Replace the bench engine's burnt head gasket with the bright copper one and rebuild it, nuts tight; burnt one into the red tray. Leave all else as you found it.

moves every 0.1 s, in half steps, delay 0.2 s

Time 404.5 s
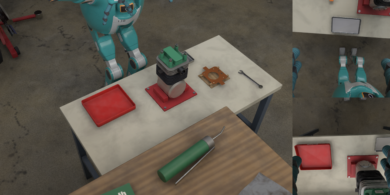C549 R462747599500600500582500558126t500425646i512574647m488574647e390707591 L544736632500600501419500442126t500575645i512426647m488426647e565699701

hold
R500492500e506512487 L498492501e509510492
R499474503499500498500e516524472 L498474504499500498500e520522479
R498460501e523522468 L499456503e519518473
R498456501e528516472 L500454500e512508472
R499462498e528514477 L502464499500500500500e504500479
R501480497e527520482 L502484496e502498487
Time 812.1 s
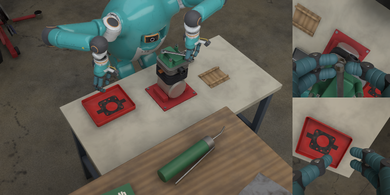C549 R453775507499600500456499410028t500477645i512522647m488522647e393737547 L553766545509599510454513412010t500513629i512487631m488485632e583722604

L491500480498508501500
L491500480498508501500
L490500478498508501500t500492495i500513493m500516489
L503500501500500500500
hold
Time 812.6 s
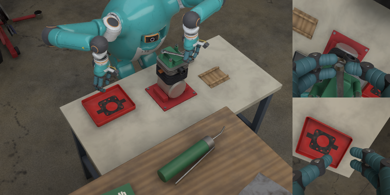C549 R453775507499600500456499410028t500477645i512522647m488522647e393737547 L552766543510599509448513416011t500513629i512487631m488485632e581722602

hold
hold
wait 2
L503498501498498501500
L506498506498494501500
L508498509500490500500
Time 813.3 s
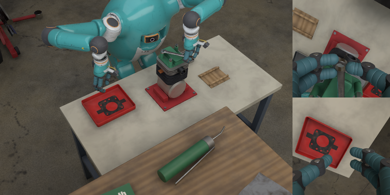C549 R453775507499600500456499410028t500477645i512522647m488522647e393737547 L552766544510599509448513415011t500515629i512488631m488487631e582722603

L509500508500490500500
L511500503
L517498497
L525496495501500502500
L528496493
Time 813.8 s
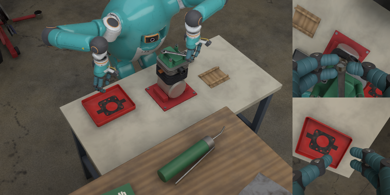C549 R453775507499600500456499410028t500477645i512522647m488522647e393737547 L554766546509599509454512412011t500515630i512489631m488487631e585722605

L519498496
L506498499
hold
hold
L498484501500498500500
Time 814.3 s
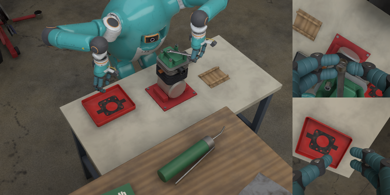C549 R453775507499600500456499410028t500477645i512522647m488522647e393737547 L559765545509599509454512412010t500516630i512489630m488487631e586722605

L497468506500494500500
L489470525497474499500t500489494i500509495
L482482545494452501500
L479492560494436501500
L474494568494428501500
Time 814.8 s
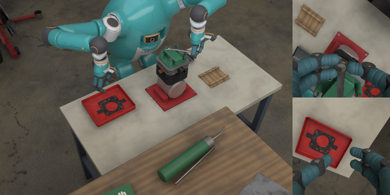C549 R453775507499600500456500410028t500477645i512522647m488522647e393737547 L558760548508599509466511407010t500516630i512489630m488487631e586720607

L468494569494422501500e524468551
L464496567495420503500e517466550
L459498561498422504500e510468542
L455500554498422504500e505474532
L447500549498422504500e504488519
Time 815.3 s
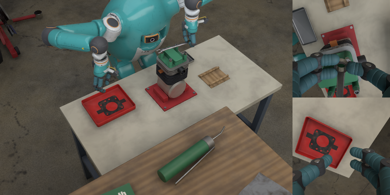C549 R453775507499600500456500410028t500477645i512522647m488522647e393737546 L549759565502600506532505406010t500515630i512489630m488487631e593712619

L443502544500420504500e504502502
L437502539501420506500e499506491
L435502535501422506500e494506485
L433504536503422505500e487498489
L433504536503422505500e478480501
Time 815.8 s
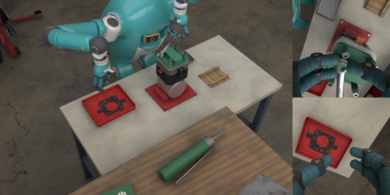C549 R453775507499600500456499410028t500477645i512522647m488522647e393737547 L534759577496600504587506451010t500515630i512489630m488487631e594709623

L434502533503424505500
L440502532503430505500
L450504526503442505500
L463508519503456505500
L476514511502472503500e484480512
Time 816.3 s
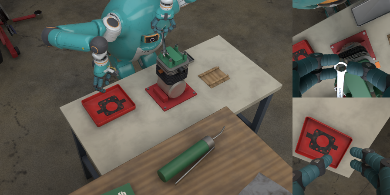C549 R453775507499600500456499410028t500477645i512522647m488522647e393737547 L516760586490600501598509516010t500515630i512489630m488487631e587704623

L488518507501486502500e486480515
L497512502501494502500e493488511
Le500498504
hold
hold
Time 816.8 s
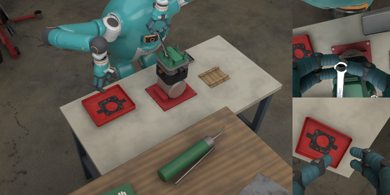C549 R453775507499600500456499410028t500477645i512522647m488522647e393737547 L512764589488599501593511534010t500516630i512489630m488487631e583699626

L497502495497498499500
L495508491497496499500e487492501
L494510490499496498500e482488501
L494508490500496500500e484490500
L496504493500496500500
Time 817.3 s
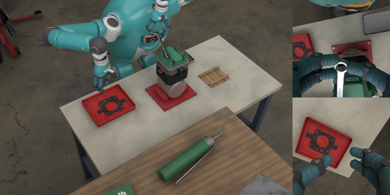C549 R453775507499600500456499410028t500477645i512522647m488522647e393737546 L511765587488599500593511536010t500516630i512489630m488487631e582698626

hold
L500500500
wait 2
L502500496
L505502493
L507502492
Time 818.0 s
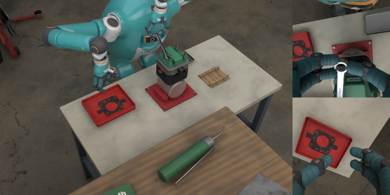C549 R453775507499600500456499410028t500477645i512522647m488522647e393737547 L511766586488599500592511537010t500516630i512489630m488487631e580697626

L507500492
L507498492498502501500
L506498490
L506500490500500500500
L507500492
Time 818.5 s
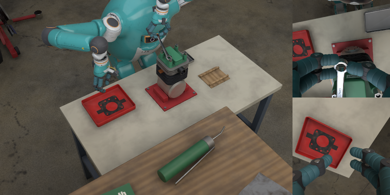C549 R453775507499600500456499410028t500477645i512522647m488522647e393737547 L512766584488599499592511537010t500516630i512489630m488487631e581698626

L504500495
hold
hold
L515500505500512500500
L528500509500522500500e534522499
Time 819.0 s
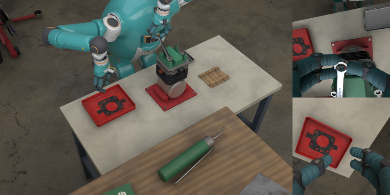C549 R453775507499600500456499410028t500477645i512522647m488522647e393737547 L513766582488599500592511537010t500516630i512489630m488487631e581698625

L535500510500526500500e544532496
L535500510499528498500e538530499
L536500507499528498500e533522506
L535500505500528500500
L536500502500528500500t500488493i500509496
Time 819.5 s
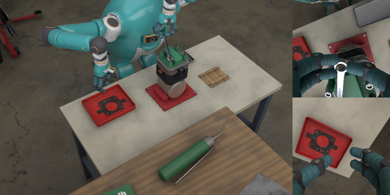C549 R453775507499600500456499410028t500477645i512522647m488522647e393737547 L521766585489599502598511517010t500516630i512489630m488487631e589704625

L535500501500526500500
L536500498499526498500
L537500497499528498500
L536500495500528500500
L535500493500528500500
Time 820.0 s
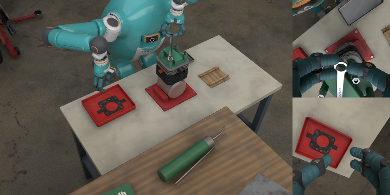C549 R453775507499600500456499410028t500477645i512522647m488522647e393737547 L531766585490599505599511492010t500515630i512489631m488487631e596709627

L534500492498526501500
L535500489497526499500
L534498487499528498500
L533500486500528500500
L532500484500526500500
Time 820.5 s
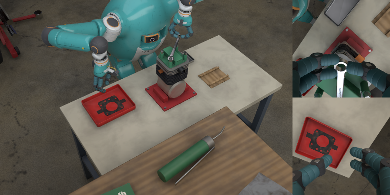C549 R453775507499600500456499410028t500477645i512522647m488522647e393737547 L540766583491599507594511467010t500515630i512489631m488487631e602714628

L533500481498526501500
L532500479497528499500
L531500478499528498500e503508498
L528500477500526500500e499500498
L527500475498526501500e499504494
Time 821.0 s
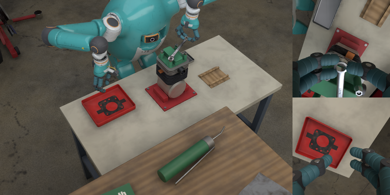C549 R453775507499600500456499410028t500477645i512522647m488522647e393737547 L549766579493599509582511444010t500515630i512489631m488487631e605718627

L528500472498528501500e499508491
L527500471499528498500
L524500470499526498500
L521500472498524501500
L514500480498516501500
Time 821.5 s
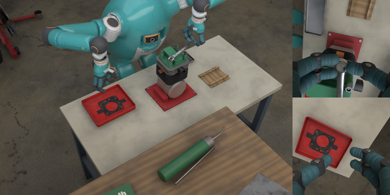C549 R453775507499600500456499410028t500477645i512522647m488522647e393737546 L557766572496599511564511424010t500515630i512489631m488487631e604721625

hold
hold
hold
L507500484498512501500
L515500470498524501500
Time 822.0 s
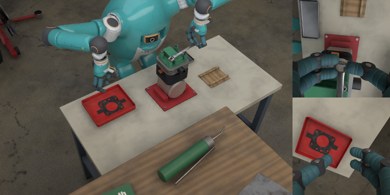C549 R453775507499600500456499410028t500477645i512522647m488522647e393737547 L559766570497599511558511419010t500515630i512489631m488487631e604722623

L519502464500528500500
L518500462500526500500
L515500462498526501500
L512500461498528501500e483496482
L511500459498528501500e477486483
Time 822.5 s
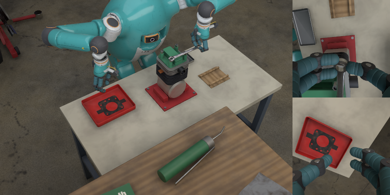C549 R453775507499600500456499410028t500477645i512522647m488522647e393737546 L563766563499599512540511409010t500515630i512489631m488487631e602724619

L508500458498528501500
L508500458498528501500
L506500458498528501500
L503500457498528501500
L500500456498528501500e470498476
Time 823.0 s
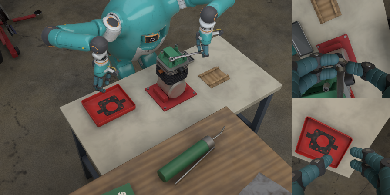C549 R453775507499600500456499410028t500477645i512522647m488522647e393737547 L566766554501599512515512402010t500515630i512488631m488487631e597723614

L497500455498528501500e465490479
L496500456497528499500e465494476
L493500456498530501500e466504473
L492500454498530501500
L490500455498528501500
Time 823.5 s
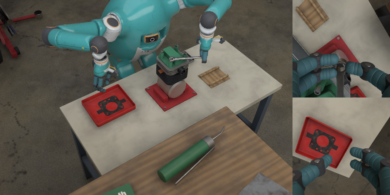C549 R453775507499600500456499410028t500477645i512522647m488522647e393737547 L567766544505599511489512401010t500514630i512488631m488486631e590723607

L488500459498526501500
L490502471498516501500
hold
L495500491
hold
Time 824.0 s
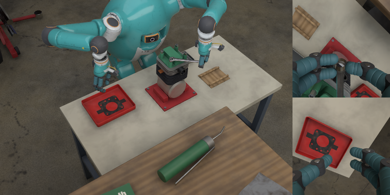C549 R453775507499600500456499410028t500477645i512522647m488522647e393737547 L565766537506599510470512405010t500514629i512488631m488486631e581725601

L495500491498502501500
L495500487498504501500
L493500483498506501500
L493500483498508501500
L493500483498508501500
L492500482498508501500
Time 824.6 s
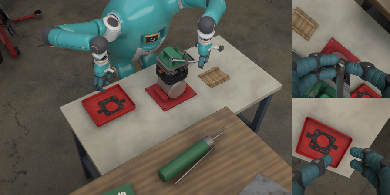C549 R453775507499600500456499410028t500477645i512522647m488522647e393737547 L565766536507599510467511406010t500514629i512488631m488486631e580725600

L492500482498508501500
L492500482498508501500
L490500483498508501500
L490500483498508501500
L490500483500508500500
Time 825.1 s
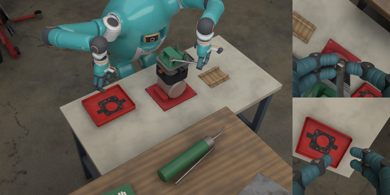C549 R453775507499600500456499410028t500477645i512522647m488522647e393737547 L564766533507599509460511409010t500514629i512487631m488486631e577726598

L490500483500508500500
L490500483498508501500
L490500483498508501500
L490500483498508501500
L490500483499508503500
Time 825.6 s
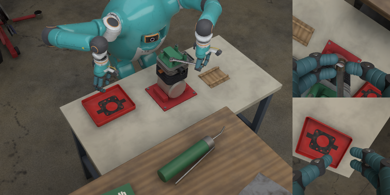C549 R453775507499600500456499410028t500477645i512522647m488522647e393737547 L563766531508599509454512412010t500514629i512487631m488486631e574727596

L490500483499508503500
L488500484498508501500
L487500482498508501500
L487500482498508501500t500491494i500512494m500515490
L487500482498508501500
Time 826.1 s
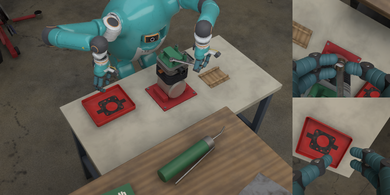C549 R453775507499600500456499410028t500477645i512522647m488522647e393737547 L562766529508599508448511415011t500513629i512487632m488485631e570728594

L487500482498508501500
L488500484498508501500
L490500487
hold
hold
